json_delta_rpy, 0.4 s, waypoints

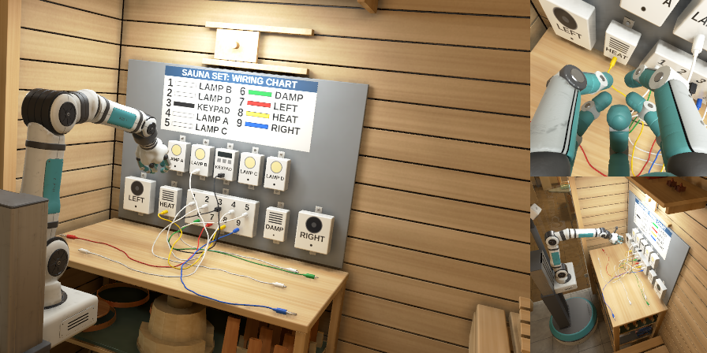R 667 70 278, 72 18 -67, -24 -84 -48, 25, tips 0 -24 147, 24 -8 147, 10 14 146, 13 -17 93, -15 -5 147. Base. Camera -893 -927 609, 92 35 -17, 37 -92 11

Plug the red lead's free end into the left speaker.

{"arm": {"position": {"x": -44.6, "y": 69.9, "z": -58.0}, "rotation": {"roll": -5.0, "pitch": 9.2, "yaw": 26.3}, "thumb": {"thumb_x": 0.0, "thumb_y": -0.9, "thumb_z": 0.8}, "index": {"index_x": 0.2, "index_y": 0.2, "index_z": 0.3}, "middle": {"middle_x": 0.3, "middle_y": -0.5, "middle_z": -0.1}, "ring": {"ring_x": 0.0, "ring_y": 0.0, "ring_z": 0.4}, "little": {"little_x": -0.6, "little_y": -0.2, "little_z": -0.1}}, "base": {"forward": -0.1, "left": 0.0, "turn_left": 0.0}}
